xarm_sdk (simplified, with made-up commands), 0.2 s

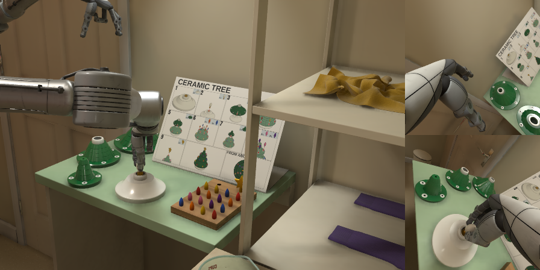R 637 -134 91, -1 -2 -100, 40 92 -2, 14, tips 16 35 134, 26 66 135, 7 66 136, -11 46 61. L 696 240 409, 0 0 -100, -100 0 0, 104, tips 9 10 133, 26 -112 135, 6 -113 135, -11 -44 72. Base. Camera 86 -1229 655, 54 76 -36, 82 -57 2
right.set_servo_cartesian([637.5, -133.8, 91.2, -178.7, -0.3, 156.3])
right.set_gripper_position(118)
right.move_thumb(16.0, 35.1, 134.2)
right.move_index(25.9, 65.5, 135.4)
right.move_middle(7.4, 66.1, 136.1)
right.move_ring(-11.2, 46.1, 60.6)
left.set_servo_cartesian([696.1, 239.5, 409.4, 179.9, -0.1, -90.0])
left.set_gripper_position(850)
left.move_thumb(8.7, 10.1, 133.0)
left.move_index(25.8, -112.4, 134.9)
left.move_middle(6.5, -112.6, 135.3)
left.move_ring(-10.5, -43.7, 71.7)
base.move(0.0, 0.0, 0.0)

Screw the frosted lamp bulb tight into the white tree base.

right.set_servo_cartesian([636.7, -133.5, 90.1, -179.3, -0.3, 138.4])
right.set_gripper_position(1)
right.move_thumb(16.8, 43.7, 131.9)
right.move_index(24.7, 60.5, 134.2)
right.move_middle(6.6, 60.4, 133.9)
right.move_ring(-11.1, 45.4, 60.8)
left.set_servo_cartesian([696.9, 239.3, 409.0, 179.9, 0.0, -90.0])
left.move_thumb(8.8, 10.0, 133.1)
left.move_index(25.9, -112.5, 134.8)
left.move_ring(-10.6, -43.7, 71.6)
